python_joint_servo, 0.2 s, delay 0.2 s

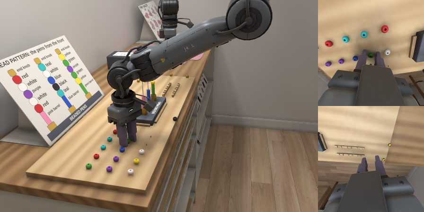R joints -2 48 -27 101 -70 -46 90, 300 -333 149, 0 0 -100, 22 -98 0, 26. L joints -9 -5 -3 78 15 -68 -39, 339 204 31, 0 0 -100, -46 -89 0, 27. Torso joints 745. Base. Camera 65 935 502, 21 -88 -42, -98 -21 -4
right.servo_j([-0.029, 0.844, -0.472, 1.758, -1.223, -0.808, 1.562])
right.gripper.move(0.026)
left.servo_j([-0.161, -0.090, -0.057, 1.356, 0.259, -1.192, -0.673])
left.gripper.move(0.027)
torso.move(0.745)
base.move(0.000, 0.000, 0.000)

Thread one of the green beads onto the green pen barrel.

left.gripper.move(0.012)
